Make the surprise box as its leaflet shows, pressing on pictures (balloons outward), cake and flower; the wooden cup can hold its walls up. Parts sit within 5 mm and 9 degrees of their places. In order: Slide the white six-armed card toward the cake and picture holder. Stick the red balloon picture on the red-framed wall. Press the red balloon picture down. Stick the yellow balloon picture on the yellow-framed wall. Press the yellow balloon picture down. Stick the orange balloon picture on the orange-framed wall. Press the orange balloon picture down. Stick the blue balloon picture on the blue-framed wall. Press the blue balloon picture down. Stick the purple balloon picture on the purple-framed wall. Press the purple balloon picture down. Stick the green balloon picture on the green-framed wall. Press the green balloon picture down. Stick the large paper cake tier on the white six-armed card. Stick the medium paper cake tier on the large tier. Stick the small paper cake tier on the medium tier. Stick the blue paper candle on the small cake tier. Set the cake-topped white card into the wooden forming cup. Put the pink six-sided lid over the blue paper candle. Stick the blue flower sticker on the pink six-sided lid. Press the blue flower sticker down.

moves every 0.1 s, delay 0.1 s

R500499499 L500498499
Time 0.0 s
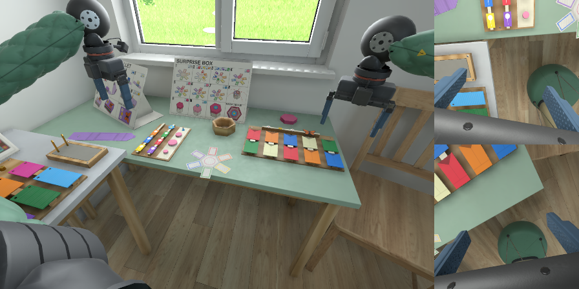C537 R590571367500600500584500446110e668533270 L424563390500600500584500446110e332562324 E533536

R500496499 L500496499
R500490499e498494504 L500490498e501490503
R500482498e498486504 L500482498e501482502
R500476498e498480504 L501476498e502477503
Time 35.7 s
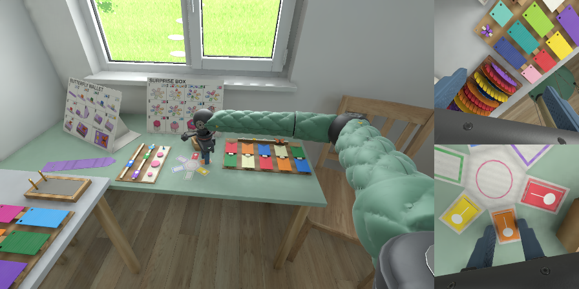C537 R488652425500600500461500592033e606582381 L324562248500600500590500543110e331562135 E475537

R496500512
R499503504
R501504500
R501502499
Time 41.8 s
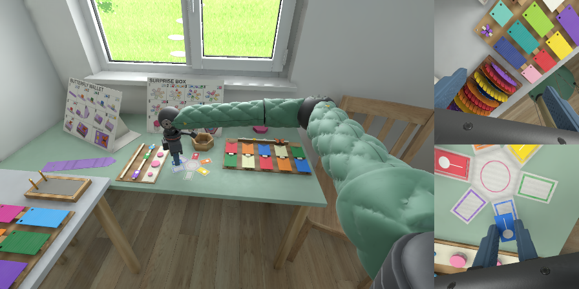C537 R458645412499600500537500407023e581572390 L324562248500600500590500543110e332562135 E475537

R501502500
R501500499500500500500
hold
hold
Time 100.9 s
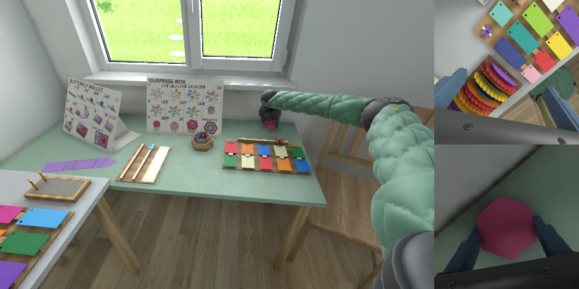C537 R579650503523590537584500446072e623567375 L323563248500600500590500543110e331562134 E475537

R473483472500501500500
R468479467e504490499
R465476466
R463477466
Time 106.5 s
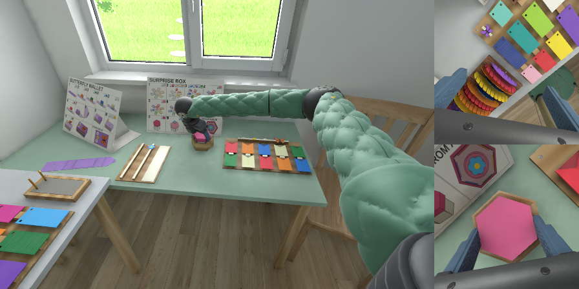C537 R482640456526590536581500441073e584564390 L324562248500600500590500543110e332562135 E475537

hold
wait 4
R501499499500500500512
hold
hold
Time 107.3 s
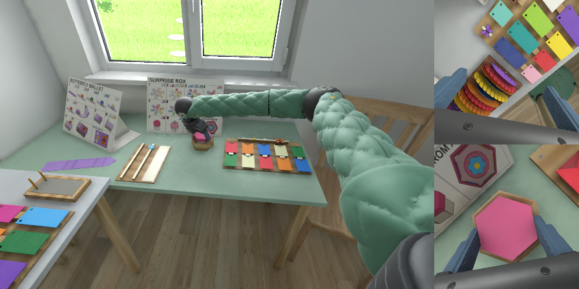C537 R482640456526590535581500441075e584564390 L324562248500600500590500543110e332562135 E475537

hold
R502497500
R502493500
R501487499
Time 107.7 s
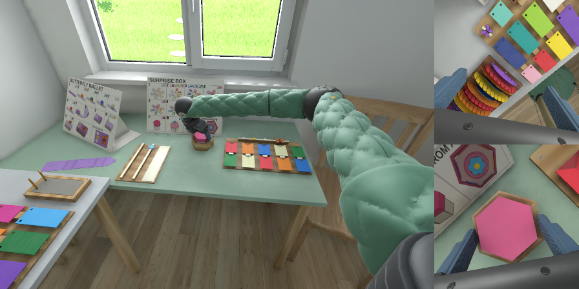C537 R483639456526590535581500441086e584564390 L324562248500600500590500543110e332562135 E475537

R500482499
R498480499500500500460
R491485498500500501460
R481492496499500501460
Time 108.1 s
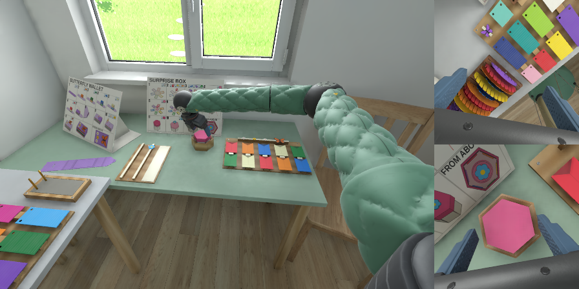C537 R482632456526590536581500442085e584561391 L324562248500600500590500543110e332562135 E475537

R468497494495500503466
R458499492492500506500
R453499491489500508500
R450498490487500510500
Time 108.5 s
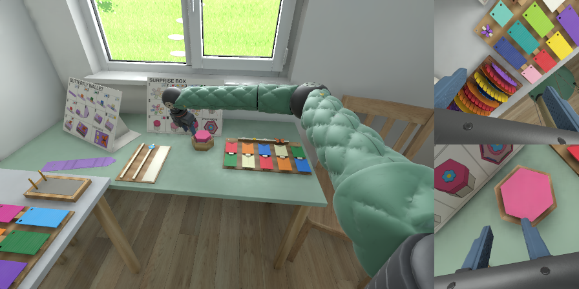C537 R466632453520594527581500442041e574562392 L324562248500600500590500543110e332562135 E475537

R450498490486499511500
R450499490486499511500
R449499490488500509500
R450499490491500507500
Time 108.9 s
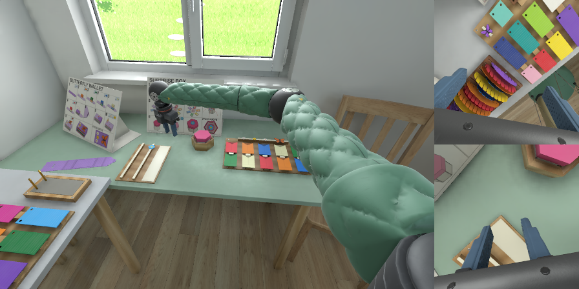C537 R444631449505600507582500442041e558567393 L324562248500600500590500543110e332562135 E475537

R453503490495500505500
R459507492
R470512494
R482514496
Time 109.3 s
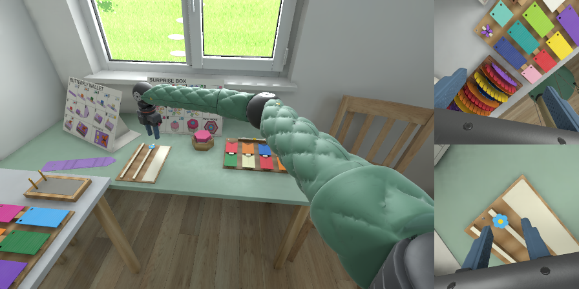C537 R424634445500600500581500442041e541571392 L324562248500600500590500543110e332562135 E475537

R493513498
R499509499
R502505500
hold
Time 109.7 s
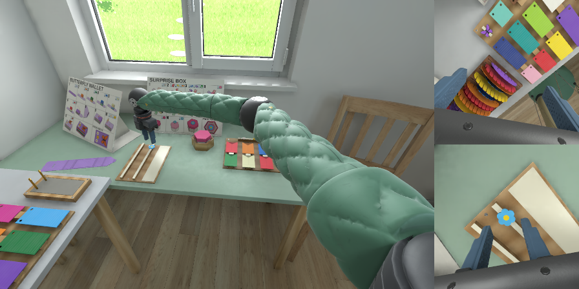C537 R421640444500600500581500442041e536574390 L325562248500600500590500543110e332562135 E475537

hold
hold
R501503499
R501509500
R501513500
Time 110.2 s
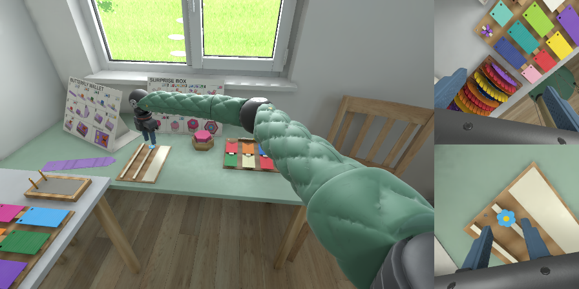C537 R421641444500600500581500442041e536574391 L324562248500600500590500543110e332562135 E475537

R501513500
R501512499
R501510499
R501505499
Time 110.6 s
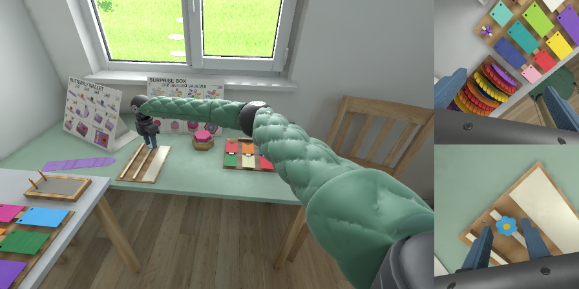C537 R421648444500600500581500442041e535577390 L324562248500600500590500543110e332562135 E475537

R501501499
R501499499
R501499499500500500482
hold
hold
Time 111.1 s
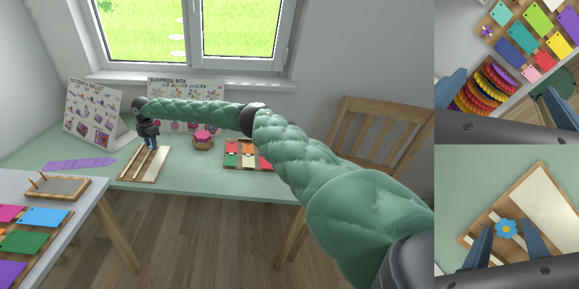C537 R421649444500600500581500442041e535578390 L324562248500600500590500543110e332562135 E475537

hold
hold
hold
R501495500500500500494
R501490500
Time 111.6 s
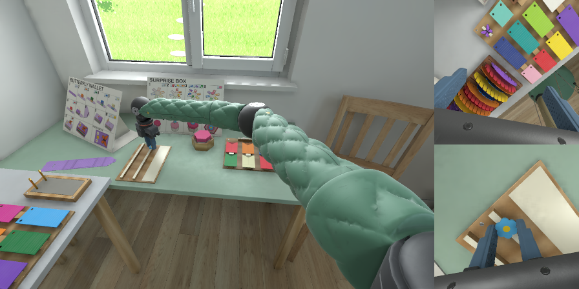C537 R421649444500600500581500442028e534578390 L324562248500600500590500543110e332562135 E475537

R504484500500499500500
R511479501500498500500
R523479503500495501500
R537484506500492501500
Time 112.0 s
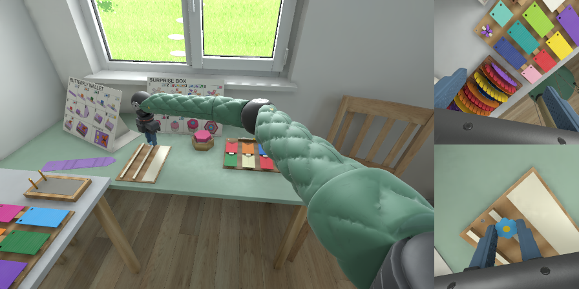C537 R424642445500600500583500444028e537575390 L325562248500600500590500543110e332562135 E475537

R547488508499489500500
R553489509499487500500
R555489509500487500500
R554489509500487499500
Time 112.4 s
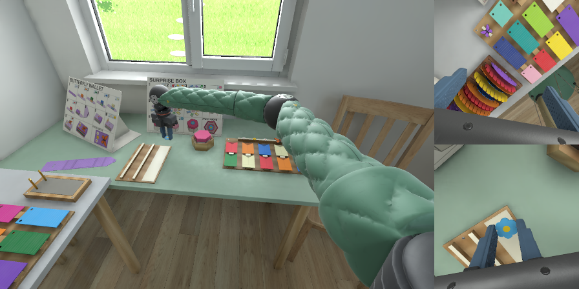C537 R444637449499600500591501459028e555572392 L324562248500600500590500543110e332562135 E475537

R555489510499487499500
R555490509499487500500
R552491508500488500500
R550491509500489500500
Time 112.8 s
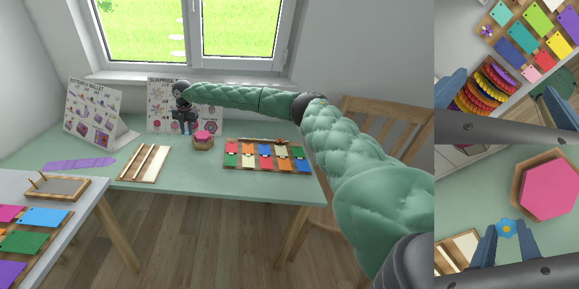C537 R470633453500600500598500480028e580569391 L324562248500600500590500543110e332562135 E475537

R540493507500491500500e523494496
R527495504500494500500
R515496502500496500500
hold
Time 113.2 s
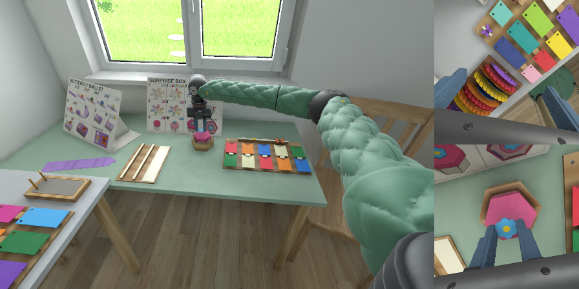C537 R482631456500600500599500490028e589567389 L324562248500600500590500543110e331562134 E475537

hold
hold
hold
R502502499
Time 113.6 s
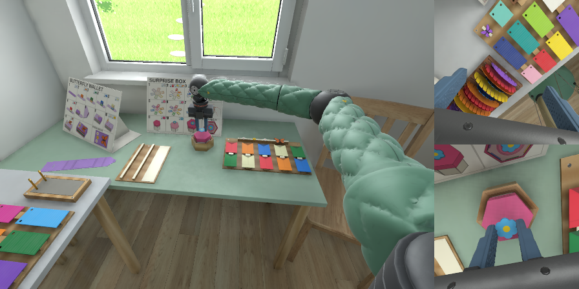C537 R482631456500600500600500491028e590567389 L324562248500600500590500543110e332562134 E475537

R502506499
R502508500
R501508500
R501508499
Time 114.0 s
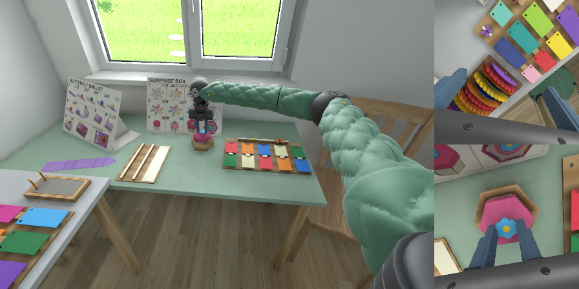C537 R483634456500600500600500491028e590568389 L324562248500600500590500543110e332562134 E475537

R501506499
R501504500
R501501500500500500510
hold
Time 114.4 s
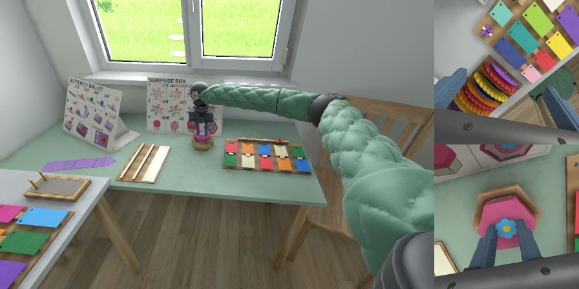C537 R483637456500600500600500491028e590569388 L324562248500600500590500543110e332562134 E475537

hold
hold
hold
R501496499
R499493500
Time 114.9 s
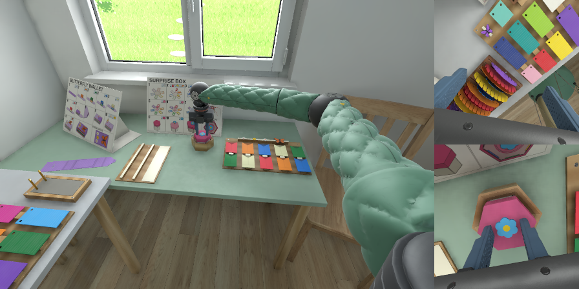C537 R483637456500600500600500491038e590569388 L324562248500600500590500543110e332562134 E475537

R490493501
R482497501
R486501500
R496503500
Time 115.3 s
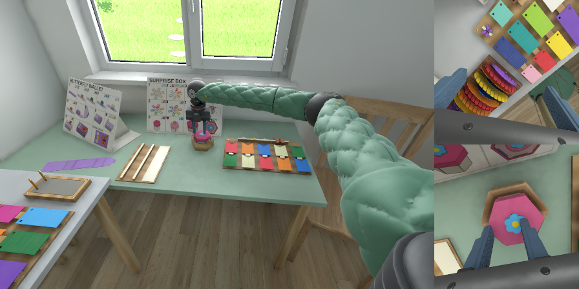C537 R477635456500600500600500491038e584569390 L324562248500600500590500543110e332562135 E475537

R501503500
R501502500
hold
R501501499
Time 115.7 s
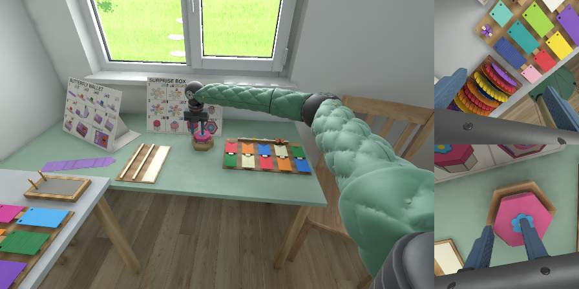C537 R477636457500600500600500491038e584569390 L324562248500600500590500543110e332562135 E475537

hold
hold
R501488499
R501473498500500500521
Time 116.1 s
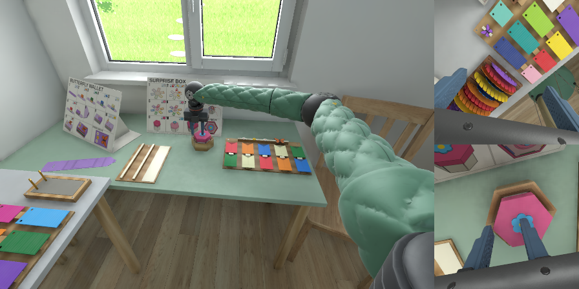C537 R477636457500600500600500491038e584569390 L324562248500600500590500543110e332562135 E475537

R500457493
R499450484
R498459470
R497474459
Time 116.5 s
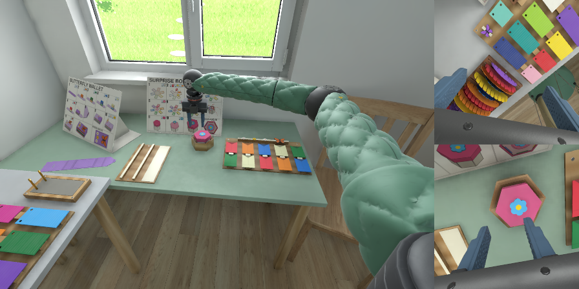C537 R476621453500600500600500491059e586563390 L324562248500600500590500543110e332562134 E475537

R496490454
R497497456
R498500466
R499500478
